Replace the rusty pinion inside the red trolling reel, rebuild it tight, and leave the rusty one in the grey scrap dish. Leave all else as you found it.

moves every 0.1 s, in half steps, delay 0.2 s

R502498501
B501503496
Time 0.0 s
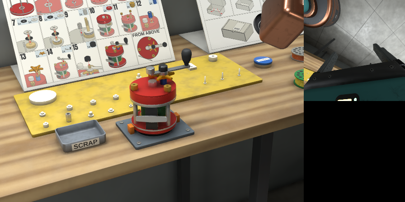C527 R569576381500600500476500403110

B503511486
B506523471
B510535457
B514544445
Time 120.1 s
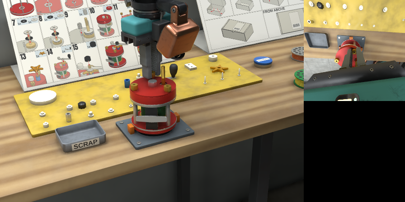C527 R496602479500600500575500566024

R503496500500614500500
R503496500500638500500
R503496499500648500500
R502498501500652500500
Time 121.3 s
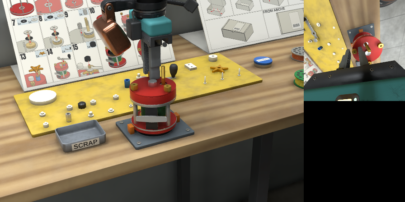C527 R496602479500600500521500402024

R502496500502654500500
R502496500502652500500
R503496501502652499500
R503498500500652500500
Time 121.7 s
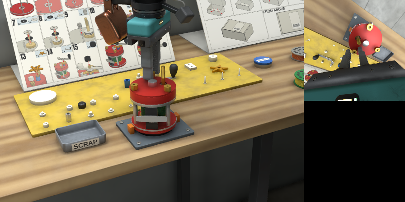C527 R496602479500600500443500418024

R503498500500654500500
R503498499500654500500
R503498499500654500500
R502498500500654500500
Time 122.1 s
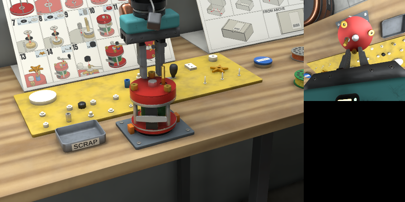C527 R496602479500600500400500496024

R502498500500652500500
R502496499500652500500
R502496499500652500500
R503496500500654500500
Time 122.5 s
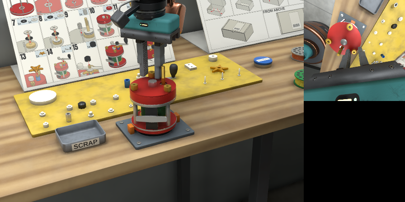C527 R496602479500600500421500562024

R503498500500640500500
R503498499500600500500
R502498501500542500485
R502498500500468500500
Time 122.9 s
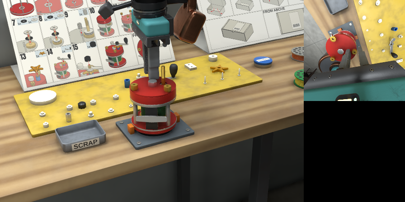C527 R496602479500600500485500599024

R502496500500408500500
R502496500500368500500
R502496501500352500500
R503496499500346500500
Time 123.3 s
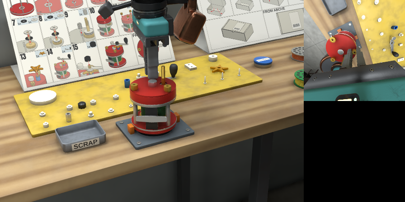C527 R496602479500600500457500590014

R503496500500346500500
R503496500500344500500
R503496501500344500500
R503496501500344500500
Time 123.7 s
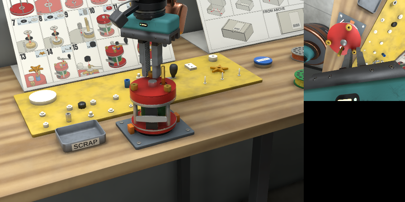C527 R496602479500600500405500530014

R502496500500344500500
R502496500500344500500
R502496501500344500500
R502496501500346500500
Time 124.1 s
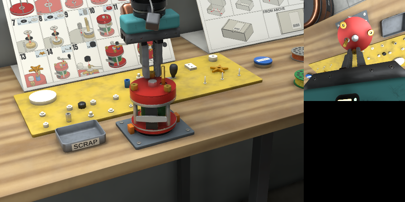C527 R496602479500600500419500441014

R501496501499346501500
R501496502498344501500
R500496500498344501500
R502496500500344500500
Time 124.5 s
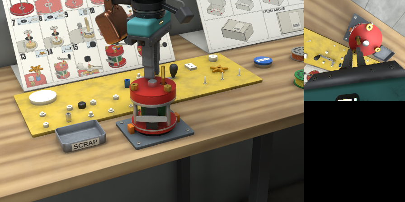C527 R496602479500600500489500401014

R502496500500344500500
R500496500500344500500
R500496500500344500500
R501496498500344500500
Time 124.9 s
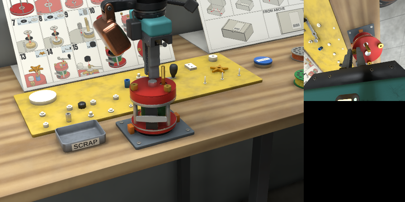C527 R496602479500600500566500424014

R501496499500344500500
R502496499499344498500
R502496499498344501500
R502496500498346500500
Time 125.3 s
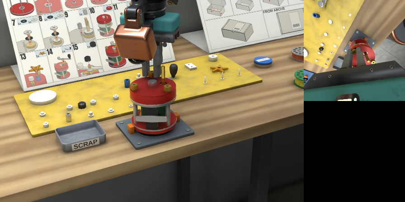C527 R496602479500600500599500487014

R502496498498358500500
R502496499500400500500
R503496499500456500510
R503498500500532500500
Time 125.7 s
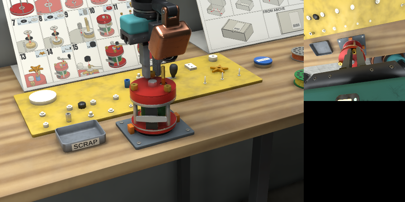C527 R496602479500600500579500562014

R503498500500590500500
R503498500500630500500
R503498499500646500500
R503496499500652500500
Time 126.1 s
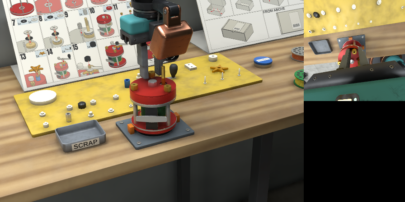C527 R496602479500600500594500533024

R502496500500652500500
R502498500500652500500
R502498501500652500500
R503498501501654502500
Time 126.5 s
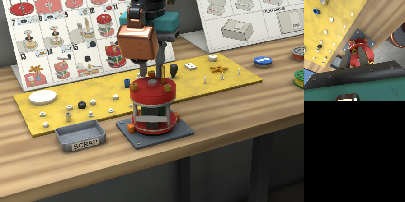C527 R496602479500600500589500455024

R503496500501654502500
R503496500502654501500
R503496499500652500500
R502498499500652500500
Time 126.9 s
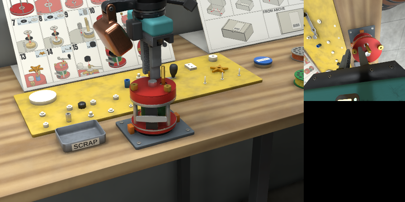C527 R496602479500600500528500404024

R502498500500654500500
R502498500500654500500
R502498499500654500500
R503498501500652500500
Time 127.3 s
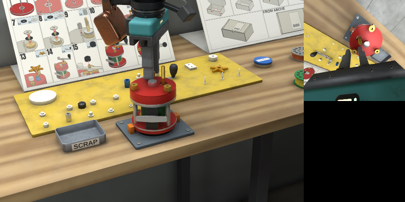C527 R496602479500600500441500419024

R503496500503652500500
R503496500503652500500
R503496499502654501500
R502498499500654500500
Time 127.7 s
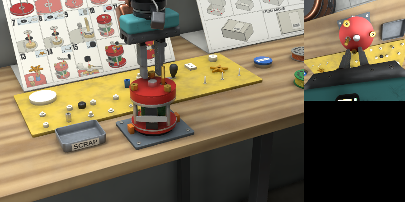C527 R496602479500600500403500477024

R502498500500654500500
R502498500500654500500
R503498501500654500500
R503498501500652500500
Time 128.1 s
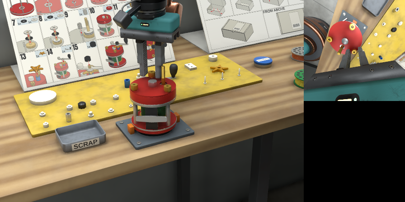C527 R496602479500600500423500564024

R503496500500650500500
R503496499500616500500
R503496499500572500500
hold
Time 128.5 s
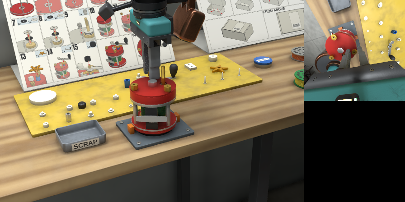C527 R496602479500600500480500598024

R502498500
hold
hold
R502498500500454500485
